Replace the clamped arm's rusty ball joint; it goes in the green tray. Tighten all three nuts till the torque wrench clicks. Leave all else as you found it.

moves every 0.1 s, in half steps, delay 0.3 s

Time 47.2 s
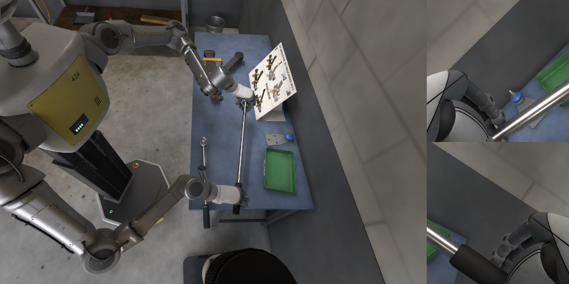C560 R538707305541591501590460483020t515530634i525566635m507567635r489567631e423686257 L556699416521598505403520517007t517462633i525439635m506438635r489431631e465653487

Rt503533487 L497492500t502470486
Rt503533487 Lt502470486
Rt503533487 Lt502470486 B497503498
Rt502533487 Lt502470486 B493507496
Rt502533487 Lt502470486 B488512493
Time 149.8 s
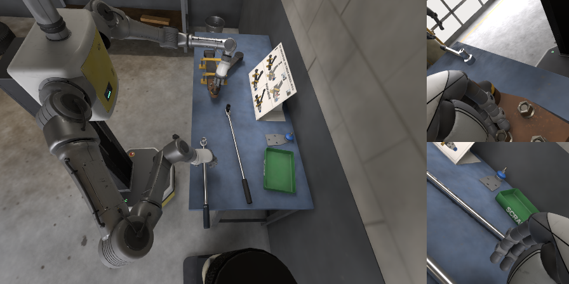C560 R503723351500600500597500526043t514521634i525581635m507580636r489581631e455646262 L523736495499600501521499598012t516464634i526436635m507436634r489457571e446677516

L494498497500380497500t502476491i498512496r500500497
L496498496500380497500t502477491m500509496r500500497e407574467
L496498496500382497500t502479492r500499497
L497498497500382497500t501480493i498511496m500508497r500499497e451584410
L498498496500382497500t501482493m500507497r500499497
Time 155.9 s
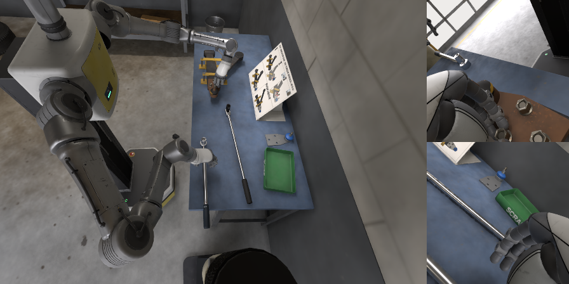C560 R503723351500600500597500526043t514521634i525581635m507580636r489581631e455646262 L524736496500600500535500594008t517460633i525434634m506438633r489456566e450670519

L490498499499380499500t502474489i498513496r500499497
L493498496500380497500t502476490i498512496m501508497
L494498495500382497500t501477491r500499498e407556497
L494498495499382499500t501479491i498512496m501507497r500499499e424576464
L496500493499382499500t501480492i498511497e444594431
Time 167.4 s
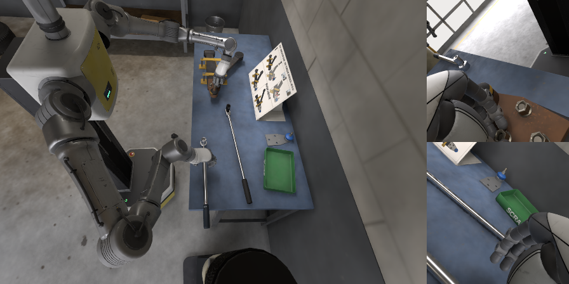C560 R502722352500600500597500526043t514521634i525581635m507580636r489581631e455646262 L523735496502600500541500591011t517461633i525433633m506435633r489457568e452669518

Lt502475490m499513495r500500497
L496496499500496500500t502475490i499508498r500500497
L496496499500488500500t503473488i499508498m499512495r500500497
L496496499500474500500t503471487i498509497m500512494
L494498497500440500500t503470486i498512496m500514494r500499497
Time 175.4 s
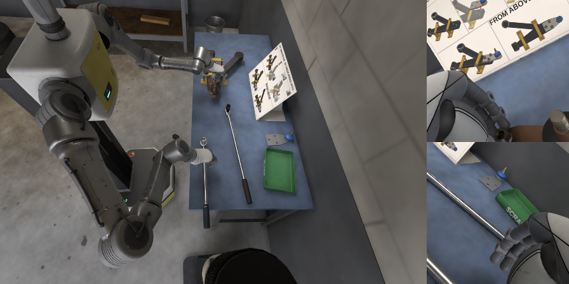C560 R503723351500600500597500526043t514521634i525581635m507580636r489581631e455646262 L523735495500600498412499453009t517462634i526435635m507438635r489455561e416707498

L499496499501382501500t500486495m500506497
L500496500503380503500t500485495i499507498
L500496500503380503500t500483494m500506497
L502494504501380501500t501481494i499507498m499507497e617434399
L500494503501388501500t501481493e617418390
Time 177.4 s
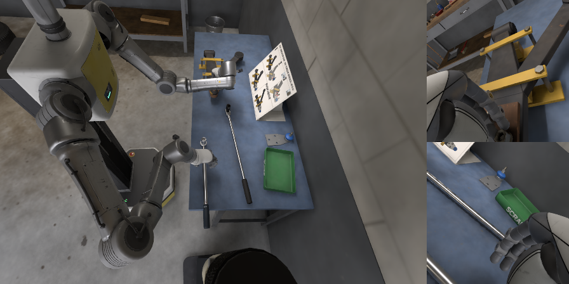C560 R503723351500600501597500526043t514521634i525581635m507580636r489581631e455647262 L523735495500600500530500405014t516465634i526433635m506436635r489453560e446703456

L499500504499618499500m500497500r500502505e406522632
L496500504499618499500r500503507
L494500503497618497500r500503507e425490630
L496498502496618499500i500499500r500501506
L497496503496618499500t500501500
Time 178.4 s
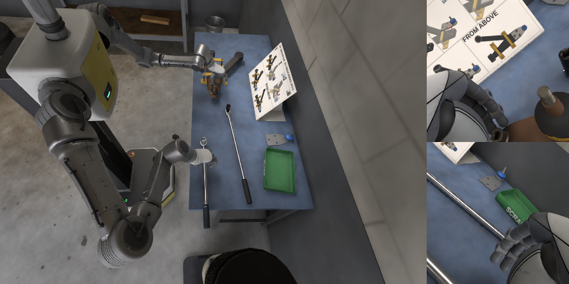C560 R503723351500600500597500526043t514521634i525581635m507580636r489581631e455646262 L522736495499600502402498522024t515469634i526429635m507429635r489457571e414699513

L503492503494618500500e594428523
L504492501494618500500e610434497
L504490501496618502500e619442472
L503492500497618500500t500499500i500499500e626440459
L503492497499610501500t500495499i500501500m500502499r500500499
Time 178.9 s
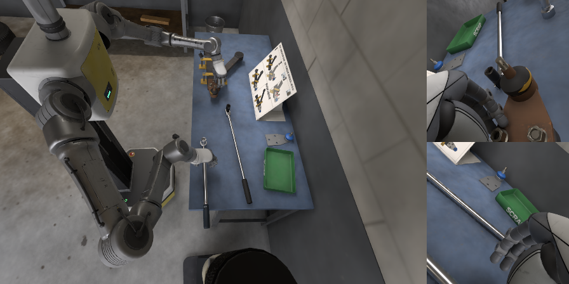C560 R503723351500600500597500526043t514521634i525581635m507580636r489581631e455647262 L523736496500600502470499595024t515469634i526429635m507429635r489457571e432679526

L501490499500572503500t500500501i500500501m500500501r500500501
Lt500501500r500500501
hold
Lt500501500
Lt500498500i500503499m500503499r500500499
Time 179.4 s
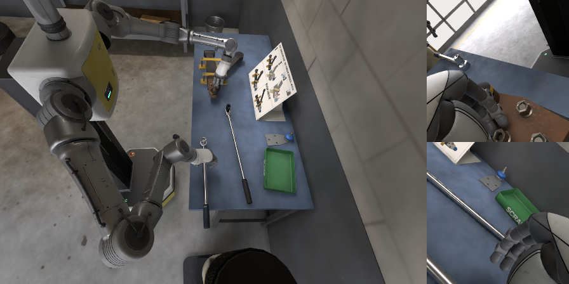C560 R504723351500600500597500526043t514521634i525581635m507580636r489581631e455646262 L523735495500600500542500591023t515468634i526429636m507430636r489457572e452669518

Lt501496500i500507499m500506499
L499498499500498500500t501495500i500506500
L499498499t501496500i500504500m500505500
L497498500499496499500t501497500i500503500m500503500
L497498500499488499500t500496499i499503499
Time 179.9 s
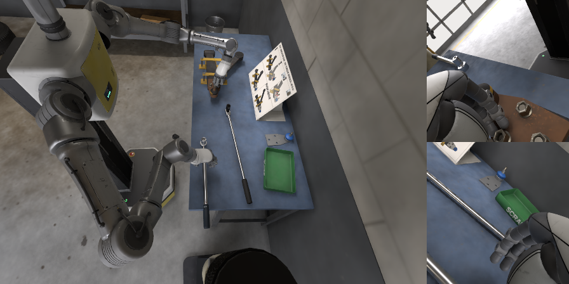C560 R503723351500600500597500526043t514521634i525581635m507580636r489581631e455646262 L523735495500600500541500591015t516466634i526435635m507434635r489457571e452669517

L497498500500474500500t501485495i498508497m500506497r500500498
L497498500500440500500t503475490i498513495m499510494r500500497
L496498502500406500500t502477491i498511496m500509495r500500497
L493498502500386500500t502479492i498512496r500500497
L493498502499380499500t501480493m500507498r500500497
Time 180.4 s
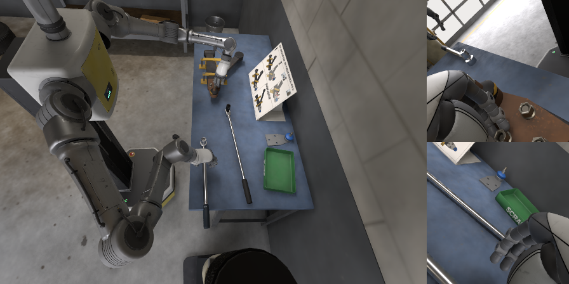C560 R503723351500600500597500526043t514521634i525581635m507580636r489581631e455646262 L523735495500600500521500598009t516463634i526436635m506438634r489457569e447672521

L493498499500380497500t501481493r500500497
L493498499500382497500t501482493i498511496m499507497r500499497
L494498497500382497500t501484494m500506497r500499497e425576463
L496498496500382497500t501486496i498510497r500499497
L496498496500382497500t500487496m500505498r500499497
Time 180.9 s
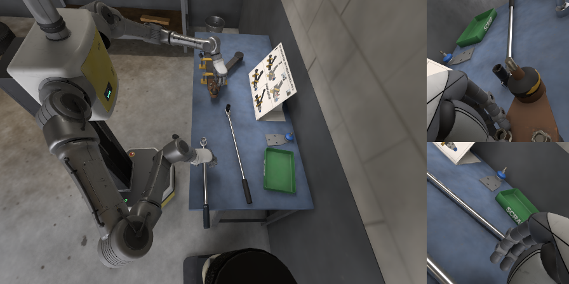C560 R503723351500600500597500526043t514521634i525581635m507580636r489581631e455646262 L523735496499600501427499568009t517462633i526436635m506438635r489456565e421682528

L496498496501382499500t500487496
L498498496503382500500t500488496i497509497m500504499r500499498
L498498496503380500500t500489497r500498499
L498498496503380500500t500490497i498508497m500503499
L499498499504380501500t500490497m500502499
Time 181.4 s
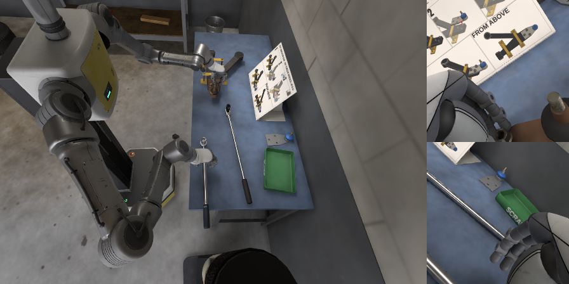C560 R503723351500600500597500526043t514521634i525581635m507580636r489581631e455646262 L523735495500600499404499472009t516462634i527436636m507438634r489455561e414704505

L499498499503382503500t500490497i499507498
L499498499503382503500t500491497m500501499e599482398
L500498497503380503500t500490497i498506498
L500498500503380503500t500490497
L500496503501380501500t500489497e617434399
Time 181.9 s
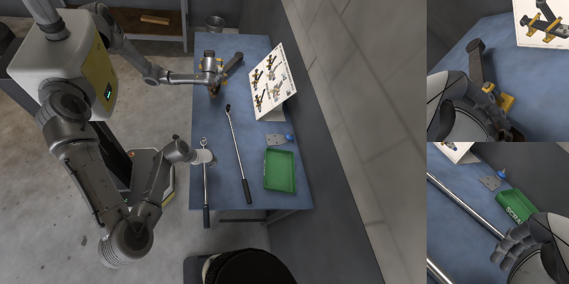C560 R503723351500600500597500526043t514521634i525581635m507580636r489581631e455646262 L523734495501600499476499403010t516464634i526437636m507438634r489453560e431709474

L500496503501390501500t500488496m500502500e616420392
L498500496502430504500t501484495
L497500494502472504500t501484495e537466469
Lt501486496i499508498m500505498
Lt500486496
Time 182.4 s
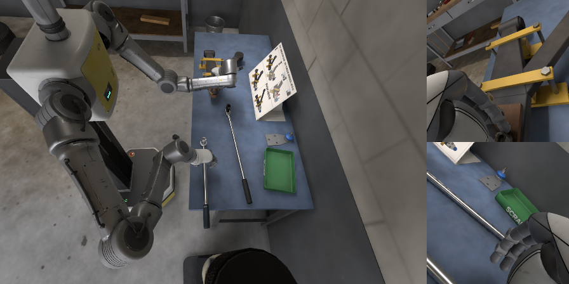C560 R504723351500600501597500526043t514521634i525581635m507580636r489581631e455647262 L523734495501600499563499422010t516464634i525437635m507437635r489453560e456695452

Lt500490497i499506498m500503499
Lt500496499i499502499m500501500
L497500500500504500500t500500499i500499500m500499500
L497500500500512500500t500501500m500499500e492508512
L499498501500526500500i500499500m500498500e478522523
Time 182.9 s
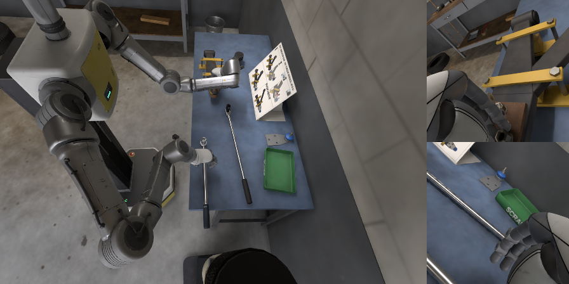C560 R503723351500600500597500526043t514521634i525581635m507580636r489581631e455646262 L523734495500600500565500424010t516464634i526436636m507438635r489453560e457694450

L497498503500560500500t500501500i499499499e446546543
L497498503499594499500t500503500i499497499m500496500e417562556
L494500503499614499500t499504500i499495500m500493500r500501503e400562568
L496498502499618499500i500495500m500493500r500503507
L496498502499618499500i500498500m500496500r500503507e401538596
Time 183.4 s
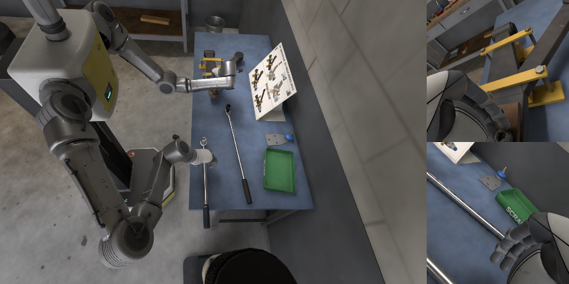C560 R503723351500600501597500526043t514521634i525581635m507580636r489581631e455646262 L523734495500600500530501405015t516465634i525433635m507435635r489453560e446703458

L497498503499618499500t500501500m499500500r500502507e407520622
L496500504499620499500m500501500
L496498504497620497500r500500503e426488622
L496496504496618499500r500500502
L497496503496618499500
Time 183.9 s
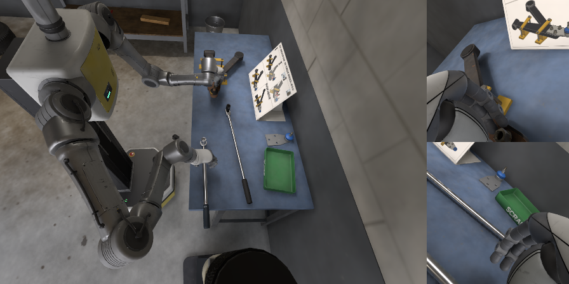C560 R503723351500600501597500526043t514521634i525581635m507580636r489581631e455646262 L523735495499600501433500426023t515469634i525429635m507429635r489456569e422711483

L499496504496618499500
L500494506496618499500
L500494506496618499500
L500494506494618497500e549402588
L502492504494618497500
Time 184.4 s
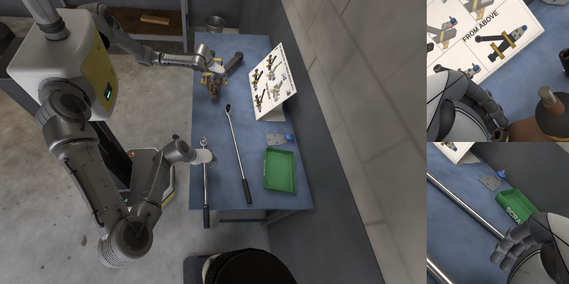C560 R503723351500600500597500526043t514521634i525581635m507580636r489581631e455646262 L522735495498600502402498522023t515469634i525429635m507429635r489456571e414698515

L503490503494618500500e595428518
L504490501496618502500
L504492498497618500500
L503492500497618500500
L501490499499610501500
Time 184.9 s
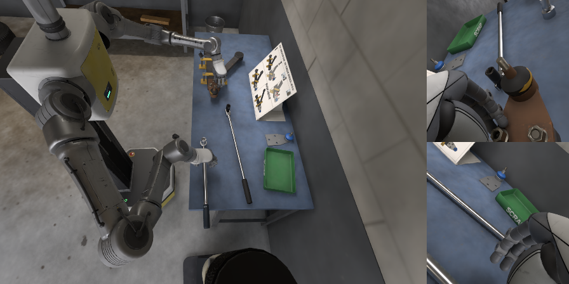C560 R503723351500600500597500526043t514521634i525581635m507580636r489581631e455646262 L522735496500600501470499595023t515469634i525429635m507429635r489456571e432678526

L501490499500572503500
L500492497500530503500
hold
hold
hold
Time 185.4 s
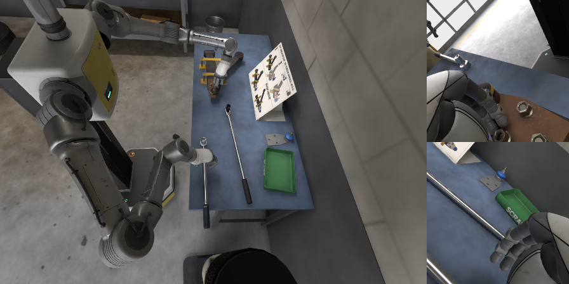C560 R504723351500600500597500526043t514521634i525581635m507580636r489581631e455646262 L523735495500600500542500591023t515469634i525429635m507429635r489456571e452669518

hold
L500498500
L500498500
hold
hold
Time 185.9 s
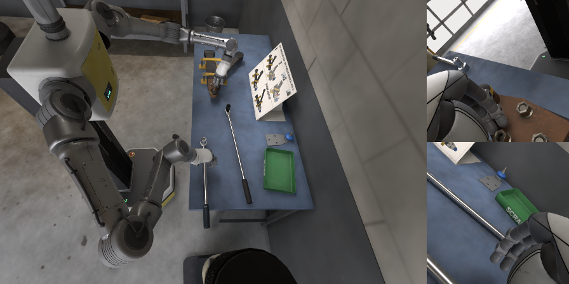C560 R503723351500600500597500526043t514521634i525581635m507580636r489581631e455646262 L523735495500600500542501591023t515469634i525429635m507429635r489456571e452669517

Lt500499500i500501500m500502500
L499498499501498499500t501496500i500504500m500505500
L499498499501496499500m500505500
L497498500500494500500t501496500i500504500m500505500
L497498500500488500500t500497500i500504500m500504500
L497498500500476500500t500497500i500504500
L496498502500440500500t500497499i500502499m500502499
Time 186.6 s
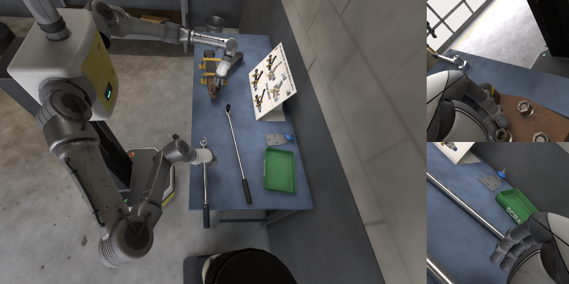C560 R503723351500600500597500526043t514521634i525581635m507580636r489581631e455646262 L524735495500600500540500592016t516465634i525433635m507434635r489456571e452669517

L496498502500406500500t501485495i499507497m499507496r500500498
L493498502499386499500t503475490i498511495m499511494r500500497
L494498500500382497500t502477491i498510496r500500497
L496498499500382497500t502478491i498510496r500500497
L494496497498382496500t502478491i498511496m499511495r500500497e408560493
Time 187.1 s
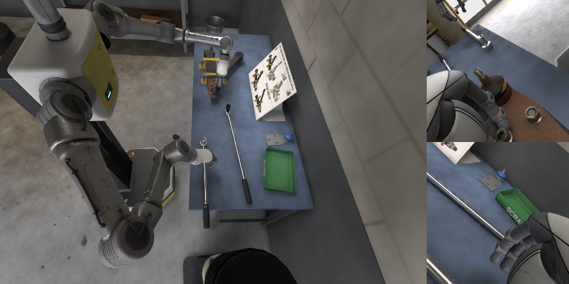C560 R503723351500600500597500526043t514521634i525581635m507580636r489581631e455646262 L524735496499600501491499600011t516463634i525436635m507437635r489456570e436676525

L496496496498382496500t502478492r500500497
L497496494500382497500t501479492i498512496r500500497e444592428
L497496494500382497500t501479492m500509496r500499497
L497496494501382499500t501480493m500508497r500499497
L500498494503380500500t501481493i498511497m500507497r500499497
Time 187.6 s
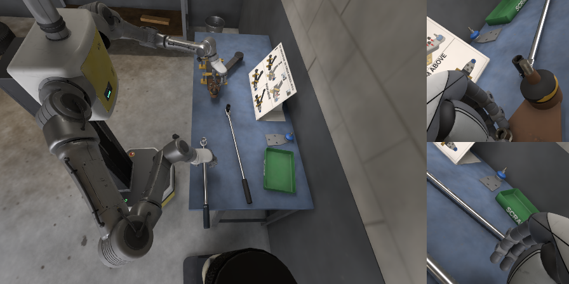C560 R503723351500600500597500526043t514521634i525581635m507580636r489581631e455646262 L523735496499600500410499543008t517462633i525435635m506439634r489456565e415692521

L500498494503380500500t501482494r500499498
L500496494503380500500t501483494i499509497m500506498r500499498
L501498496504382501500t500484494m500505498r500499499
L501498496504382501500t500485495i499508497m500504498r500499499e590500390
L503498497504382501500t500486495i499506498m500503498
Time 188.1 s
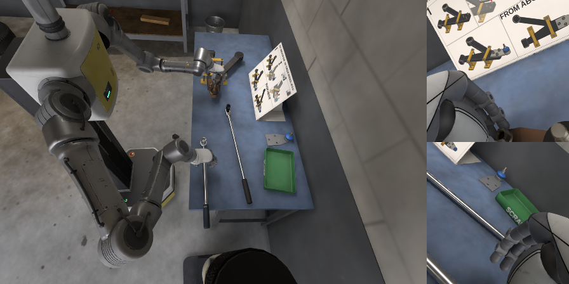C560 R503723351500600500597500526043t514521634i525581635m507580636r489581631e455646262 L523734496500600498418499443009t516462634i525435635m506439634r489455561e419709490

L503498497503382503500t500486495
L503496500501382501500t500486495
L503494503501380501500t500484495e616432403
L503496503501388501500t500482494i498507498m500505498e617416393
L501498496502428504500t501479493
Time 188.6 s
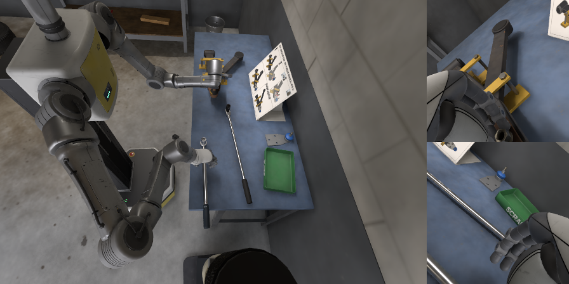C560 R503723351500600500597500526043t514521634i525581635m507580636r489581631e455646262 L523734495501600499507499400010t516463634i526436635m506439634r489454560e442705465

Lt501479493
Lt500483494i499509497m500507497
Lt500484495i499509497
Lt500488496i499506498m500504498
L499500501t500496499i499502500m500501500
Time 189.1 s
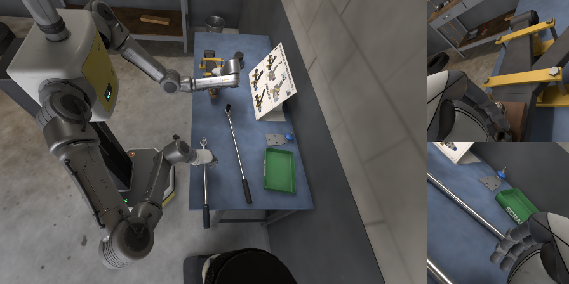C560 R503723351500600500597500526043t514521634i525581635m507580636r489581631e455647262 L523734495500600500565500424009t516462634i525436635m506438635r489454560e457694451

L499500501500504500500t500500499i499499500m500499500
L499500501500512500500t500501500
L499498501500524500500i500499500m500499500e479518516
L497498503499558499500t500501500i500499500m500499500e447544538
L496500502499590499500t500503500i500497500m500497500
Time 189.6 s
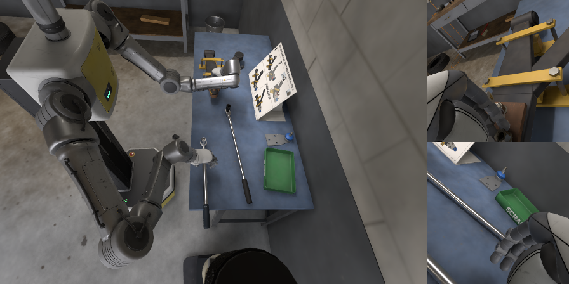C560 R503723351500600501597500526043t514521634i525581635m507580636r489581631e455646262 L523734495500600500563500423012t516464634i525434636m506437635r489454560e456695451

L496500502500608500500t499504500i500496500m500495500e406562562
L496498502500612500500i500497500
L496500502499612499500t500501500m500497500r500501501e406540585
L496500502499612499500t500501500m500498500r500502505e411526597
L494500503499612499500r500501506
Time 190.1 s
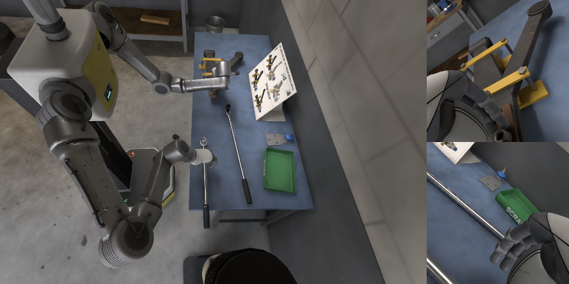C560 R503723351500600501597500526043t514521634i525581635m507580636r489581631e455646262 L523734495500600501502501400020t516467634i525430636m506432635r489454560e437708464

L496498504497612500500r500501506
L497498506496612499500i501500500r500501506e438482615
L499498504496614499500r500501505
R499498501 L499496504496612499500t500501500
L499496504496612499500
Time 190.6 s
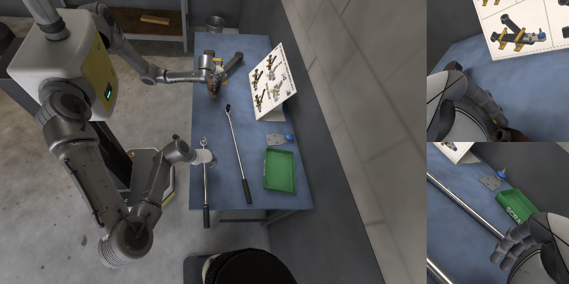C560 R503723351500600501597500526043t514521634i525581635m507580636r489581631e455646262 L523734495499600501418500443022t515468634i525430636m506430635r489455567e418710490

L499494504496612499500r500500501
L500494506496612499500
L500494506496610499500e553412575
L502494504494610500500
L503492503494612500500e594436514
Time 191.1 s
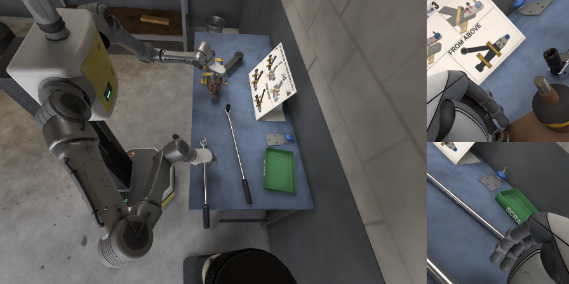C560 R503723351500600500597500526043t514521634i525581635m507580636r489581631e455646262 L523735495499600502408498539023t515469634i526430636m506430635r489456571e416692520

L503490503496604502500
L503492500496568502500
L500492500497528500500
hold
hold
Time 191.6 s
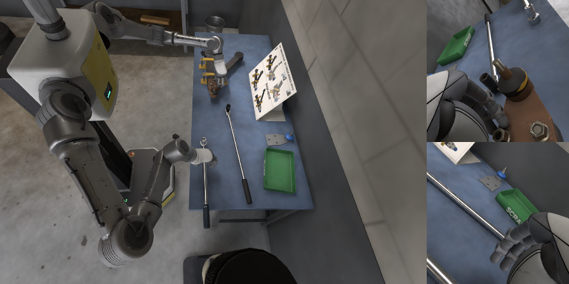C560 R503723351500600500597500526043t514521634i525581635m507580636r489581631e455646262 L523735496500600501477499597023t515469634i526430636m506429635r489456571e435678525

hold
hold
L501498499501498501500t500498500i500504499m500503500
Lt501496500i500506499m500505500
L497498500500496500500i500505500
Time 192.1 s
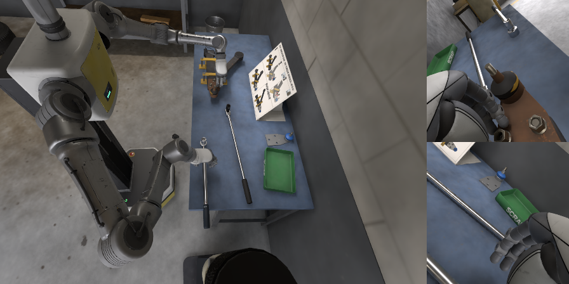C560 R503723351500600500597500526043t514521634i525581635m507580636r489581631e455646262 L523734496500600500482500598023t515469634i526430636m506429635r489456571e435678524

Lt500497500i500504500m500505500
L497498500500488500500t500497500i500499500m500504500
L499498499500474500500m501500500
L497498500500442500500t500497501
L496498502500410500500t500496499i499504500m500503499
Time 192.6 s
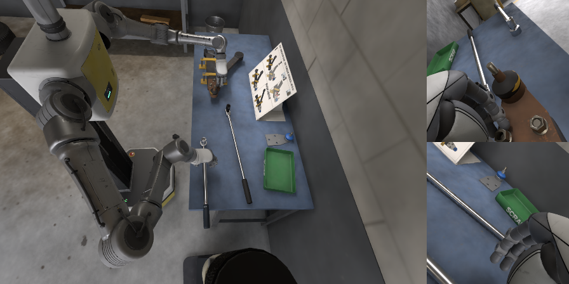C560 R503723351500600500597500526043t514521634i525581635m507580636r489581631e455646262 L523734496500600500480500598014t516465634i526435635m506435635r489456571e435678525

L494500500501392499500t501485495i498510498m499509497r500500497e416556490
L496498496500388497500t502476490i497515495m499513494
L496498496500388497500t502480491i498512495m499510495r500500497e444584434
L498498496500388497500t501481493i498513495m500509496r500500497
L498500496501388499500t501483494i498512496m500507497r500500497
